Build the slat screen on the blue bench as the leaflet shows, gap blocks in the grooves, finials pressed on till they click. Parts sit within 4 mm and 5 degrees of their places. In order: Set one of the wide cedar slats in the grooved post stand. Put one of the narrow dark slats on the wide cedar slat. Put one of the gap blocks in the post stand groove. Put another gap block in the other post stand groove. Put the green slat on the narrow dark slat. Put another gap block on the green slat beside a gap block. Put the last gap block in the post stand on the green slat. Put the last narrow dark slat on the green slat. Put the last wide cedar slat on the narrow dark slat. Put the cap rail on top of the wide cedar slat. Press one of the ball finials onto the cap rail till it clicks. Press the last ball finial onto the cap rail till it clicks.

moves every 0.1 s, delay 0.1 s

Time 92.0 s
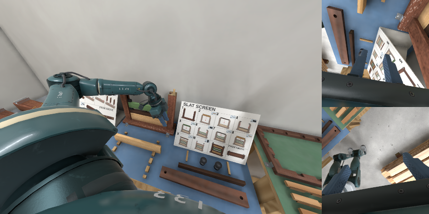C538 R634530213500600501574501432110e598504154 L510613351536593489529500596034e422547338 E542538

L535521471501500507500
L535521472502500506500
L535521472502500506500
L535520472502499507500e553508511
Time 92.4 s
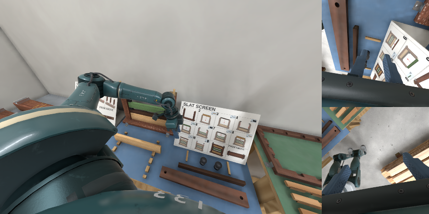C538 R634530213500600501574501432110e598504154 L526622338526596492529500596034e442551346 E542538

L535519472502499507500e556508507
L536519472502500506500e556511502
L535521471502500506500e557513497
L535521471503500506500e558513492
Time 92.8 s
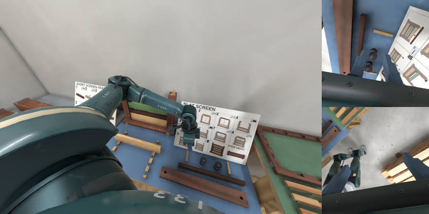C538 R634530213500600501574501432110e598504154 L541631326516598494528501596034e466556347 E542538

L535521472503500507500e556514487
L534522472502500507500e555515482
L531523475502500506500e547514480
L525522479502500505500
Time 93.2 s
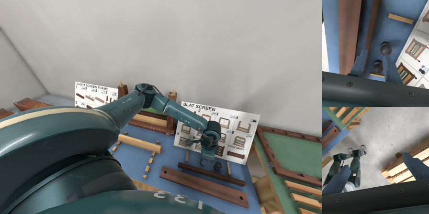C538 R634530213500600501574501432110e598504154 L556641313506600498528500596034e490562339 E542538

L517518486501500504500
L510515492501500503500
L504508497
hold
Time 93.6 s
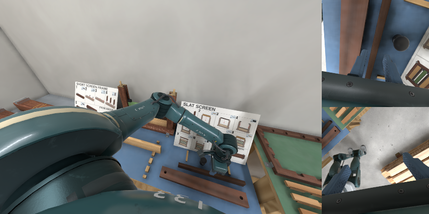C538 R634530213500600501574501432110e598504154 L563649308499600500528500596034e498566333 E542538

hold
L500508501
L500517501
L500521500
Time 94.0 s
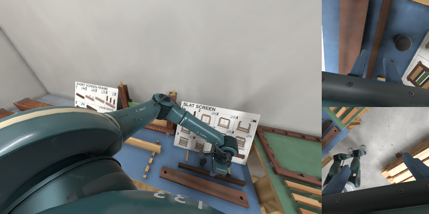C538 R634530213500600501574501432110e598504154 L563651308500600500528500596034e498568333 E542538

L500520500
L500517500
L500514500
L500509500
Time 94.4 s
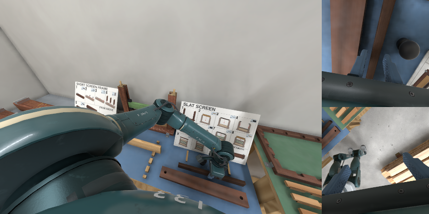C538 R634530213500600501574501432110e598504154 L562659308500600500528500596034e499572330 E542538

L500505500
hold
L500501500
L500500500500500500466
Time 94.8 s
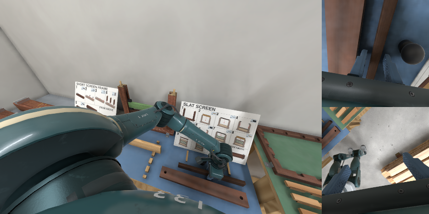C538 R634530213500600501574501432110e598504154 L563661308500600500528500596034e499573330 E542538

hold
hold
hold
hold
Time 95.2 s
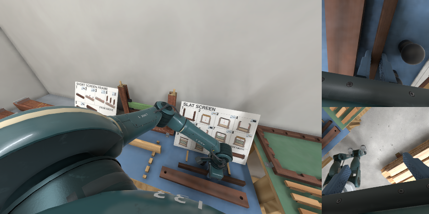C538 R634530213500600501574501432110e598504154 L563661308500600500528500596016e499573330 E542538

hold
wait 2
L500489500
L500478501
L497470503
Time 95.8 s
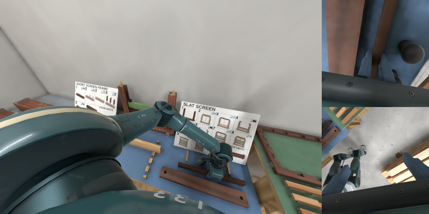C538 R634530213500600501574501432110e598504154 L563658308500600500528500596015e499571331 E542538

L492467507
L486467513
L481468518
L477468521
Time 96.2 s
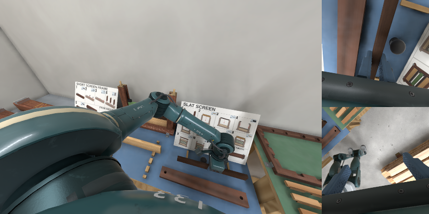C538 R634530213500600501574501432110e598504154 L558644313500600500528500596015e491562339 E542538

L473468524
L471469527
L470469528
L469469529
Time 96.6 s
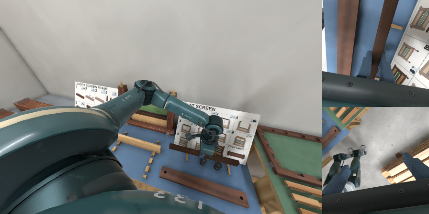C538 R634530213500600501574501432110e598504154 L546630324501600500528500596015e476553346 E542538

L468469530e460477508
L468469529e460478505
L469469529500501501500
L468468530
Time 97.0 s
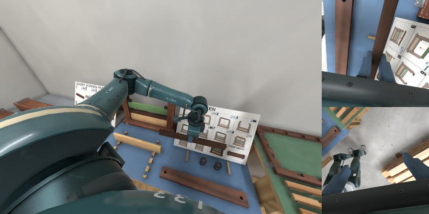C538 R634530213500600501574501432110e598504154 L532617336500600500528500596015e458545348 E542538

L468468530
L468469529500500500500
L468469529
L468469530
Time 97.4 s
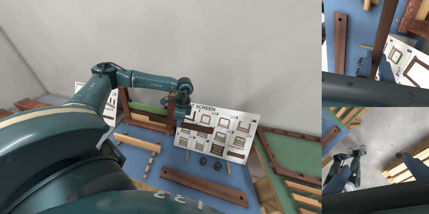C538 R634530213500600501574501432110e598504154 L518603349501600500529500596015e442540346 E542538

L469468530
L469469530
L468468530
L468468530
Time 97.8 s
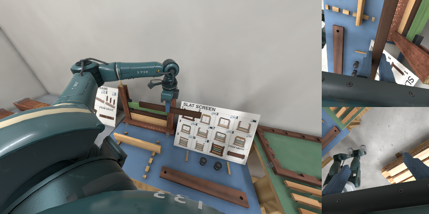C538 R634530213500600501574501432110e598504154 L505589362501600500529500596015e431538343 E542538

L468469531
L468472532
L469474533500501500500e493493496
L469478537e499492499
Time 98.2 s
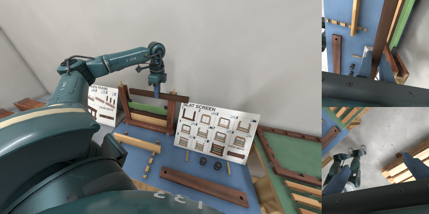C538 R634530213500600501574501432110e598504154 L491576376501600500529500596015e426535340 E542538

L471483540e502494500
L475492540
L479499539501500501500
L485503531
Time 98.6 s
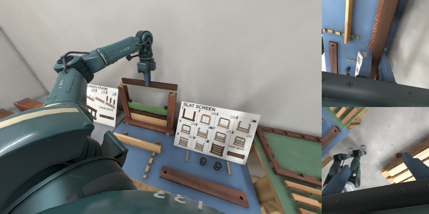C538 R634530213500600501574501432110e598504154 L479570393501600499530501595015e429534341 E542538

L491503521
L496502510
hold
hold
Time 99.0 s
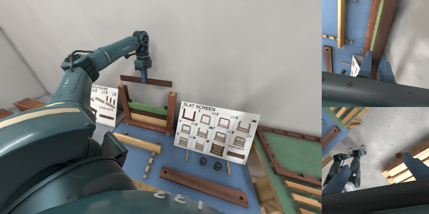C538 R634530213500600501574501432110e598504154 L475571400500600500530500595015e431533342 E542538

hold
L500510500
L501519500
L501522500
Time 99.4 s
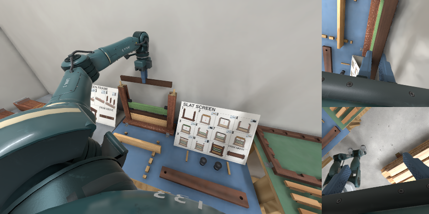C538 R634530213500600501574501432110e598504154 L475574401500600500530500595015e431535342 E542538

L501519500
L500514500
L500511500
L500511500
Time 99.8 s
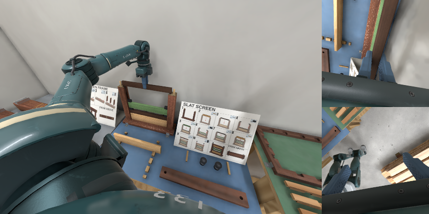C538 R634530213500600501574501432110e598504154 L475581401500600500530500595015e430537342 E542538

L500514500
L500523500
L500532500
L500538500
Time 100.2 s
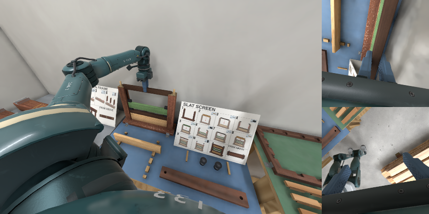C538 R634530213500600501574501432110e598504154 L475590401500600500530500595015e429540342 E542538

L500537500
L500529500
L500521500
L500514500
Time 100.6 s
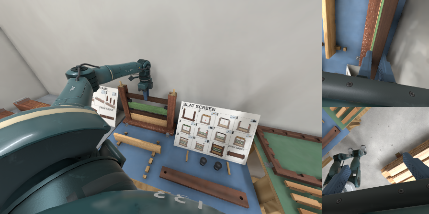C538 R634530213500600501574501432110e598504154 L475604401500600500530500595015e429544342 E542538

L500509500
L500504500
hold
hold
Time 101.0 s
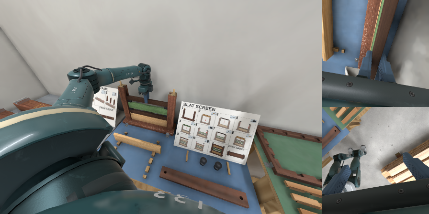C538 R634530213500600501574501432110e598504154 L475607401500600500530500595015e429544342 E542538

L500501500500500500519
hold
hold
hold
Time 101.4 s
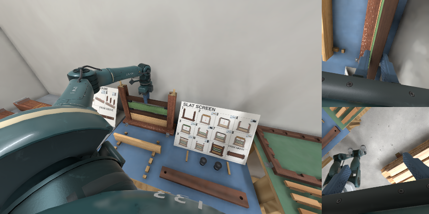C538 R634530213500600501574501432110e598504154 L475608401500600500530500595033e429544342 E542538

hold
hold
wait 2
L500489500
L499479498
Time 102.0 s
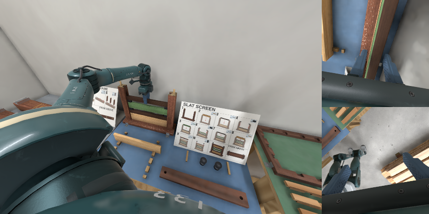C538 R634530213500600501574501432110e598504154 L475606401500600500530500595034e429544342 E542538

L496479487
L492488475
L489507467
L488524462
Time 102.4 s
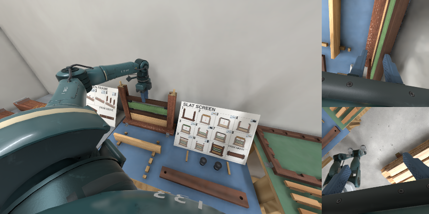C538 R634530213500600501574501432110e598504154 L472602391500600501530499595034e420543338 E542538

L487533460
L487533461
L487534460
L488533460
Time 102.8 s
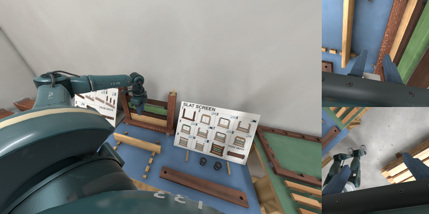C538 R634530213500600501574501432110e598504154 L467616374500600501530499595034e409545329 E542538

L488534461
L488534463
L489534466
L491532471
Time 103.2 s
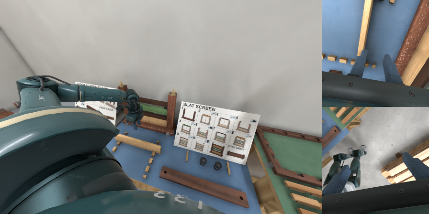C538 R634530213500600501574501432110e598504154 L461631358500600500530500595034e403545324 E542538

L494525480
L496517489
L498510495
hold
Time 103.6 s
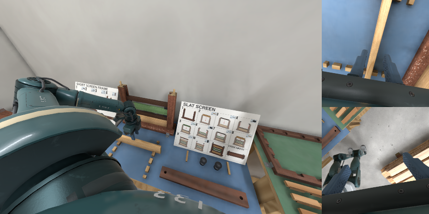C538 R634530213500600501574501432110e598504154 L460639352500600500530500595034e402545323 E542538

hold
hold
L500509501
L500519501
L500524500
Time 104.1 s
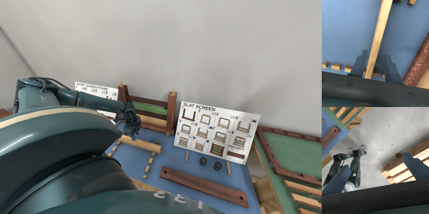C538 R634530213500600501574501432110e598504154 L460642352500600500530500595034e404546325 E542538

L500523500
L500520500
L500518500
L500512501
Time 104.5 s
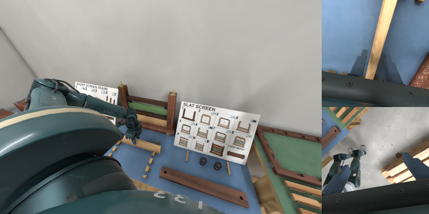C538 R634530213500600501574501432110e598504154 L459652352500600500530500595034e408549328 E542538

L500507500
hold
hold
hold
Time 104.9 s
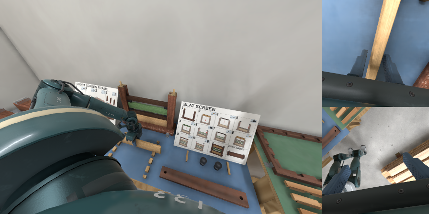C538 R634530213500600501574501432110e598504154 L459654352500600500530500595034e409550329 E542538

L500500500500500500466
hold
hold
hold
hold
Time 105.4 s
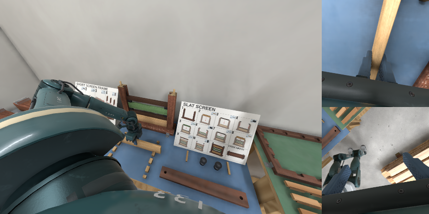C538 R634530213500600501574501432110e598504154 L459654352500600500530500595016e409550329 E542538

hold
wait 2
L500490500
L500479501
L501470502
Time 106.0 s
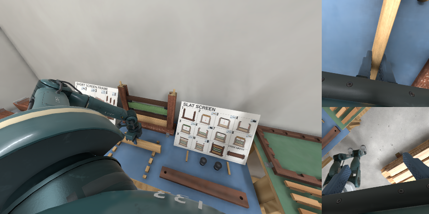C538 R634530213500600501574501432110e598504154 L459650352500600500530500595016e407548327 E542538

L502466503
L503463508
L503462511
L504460514
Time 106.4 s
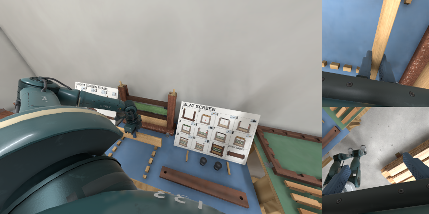C538 R634530213500600501574501432110e598504154 L460634355500600500530500595016e402545323 E542538

L505459515
L505457517
L506456518
L507455520
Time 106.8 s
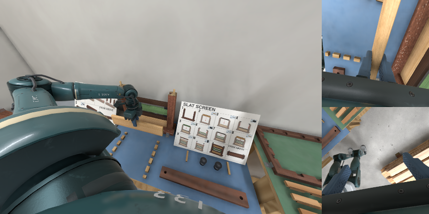C538 R634530213500600501574501432110e598504154 L463616362500600500530500595016e402544323 E542538

L507454520
L507453521
L507454520
L506453520
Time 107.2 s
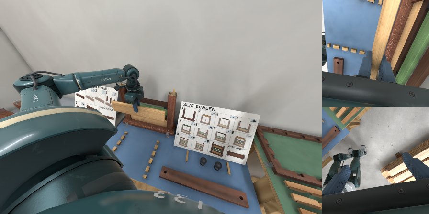C538 R634530213500600501574501432110e598504154 L466595371500600500530500595016e406543327 E542538

L506454520
Re500500500 L507454522e520493517
L508455524e524490518
L509458528
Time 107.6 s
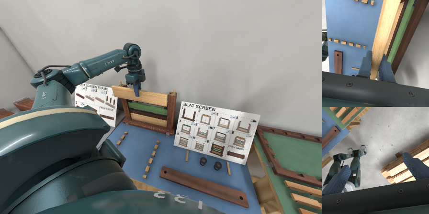C538 R634530213500600501574501432110e598504154 L469575381500600500530500595016e414541334 E542538

L511465532
L512475535
L511486535
L509494528
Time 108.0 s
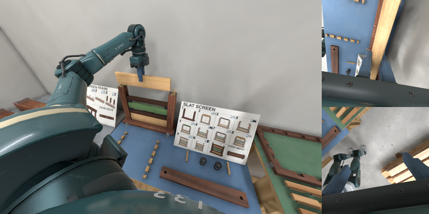C538 R634530213500600501574501432110e598504154 L473564395500600499530501595016e429536342 E542538

L506499520
L503502511
hold
hold
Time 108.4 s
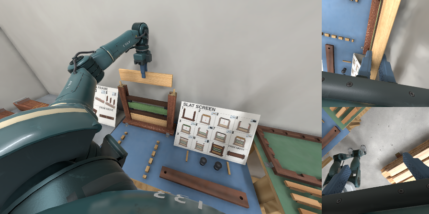C538 R634530213500600501574501432110e598504154 L475564401500600500530500595016e435535343 E542538

hold
L500509500
L500519500
L499522499
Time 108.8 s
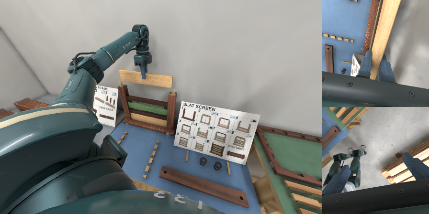C538 R634530213500600501574501432110e598504154 L475568401500600500530500595016e433537343 E542538

L500519499
L500514499
L500511500
L500511500
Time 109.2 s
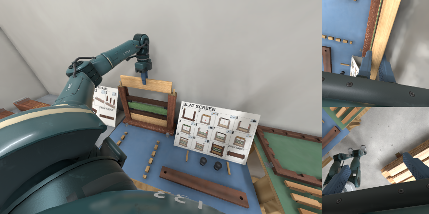C538 R634530213500600501574501432110e598504154 L475575400500600500530500595016e431539343 E542538

L500515500
L500524500
L500531500
L500528500
